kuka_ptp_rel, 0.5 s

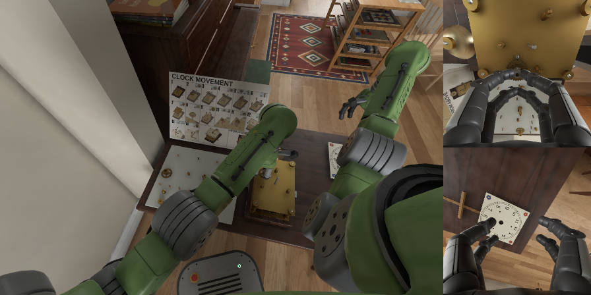R joints 46 29 64 17 55 -141 9, 462 -593 204, 0 0 -100, 100 0 0, 69, tips 18 -43 146, 18 43 147, -18 43 147, -18 -43 147. L joints -54 13 76 14 46 -129 75, 385 -217 141, 0 0 -100, -91 42 0, 6, tips 18 11 146, 18 -11 146, -18 -4 146, -18 6 146. Torso joints 687. Base. Camera 104 -18 742, 55 -12 -82, -21 -98 0

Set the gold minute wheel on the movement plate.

R: PTP_REL {A1 -0.01, A2 -0.03, A3 0.06, A4 0.00, A5 0.01, A6 -0.03, A7 0.03}
R: GRIP(69.5)
L: PTP_REL {A1 -2.11, A2 3.71, A3 -3.15, A4 -1.38, A5 -0.88, A6 1.38, A7 1.23}
L: GRIP(0.0)
